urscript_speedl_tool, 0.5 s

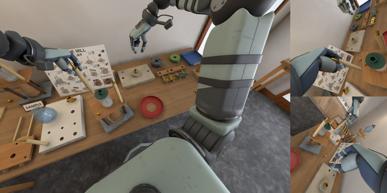R -30 268 428, 0 100 0, -96 0 -26, 10, tips 13 23 105, 13 55 105, 5 36 62, -8 34 55. L -263 258 273, 1 100 3, -17 3 -98, 11, tips 14 -35 104, 18 -60 106, 4 -56 106, -8 -34 56. Base. Head -32 57. Camera 629, 0 84 54, 100 0 0

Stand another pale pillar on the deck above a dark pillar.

speedl(in_tool([0.000, 0.000, 0.000, 0.00, 0.00, 0.00]), a=5) # right
rq_move(225) # right
set_thumb([0.000, 0.000, 0.000]) # right
set_index([0.000, 0.000, 0.000]) # right
set_middle([0.000, 0.000, 0.000]) # right
set_ring([0.000, 0.000, 0.000]) # right
speedl(in_tool([0.043, -0.031, 0.046, 0.01, 0.00, 0.06]), a=5) # left
rq_move(255) # left
set_thumb([0.000, 0.000, 0.000]) # left
set_index([0.000, 0.000, 0.000]) # left
set_middle([0.000, 0.000, 0.000]) # left
set_ring([0.000, 0.000, 0.000]) # left
set_base([0.000, 0.000, 0.000])
set_head([0.00, 0.00])
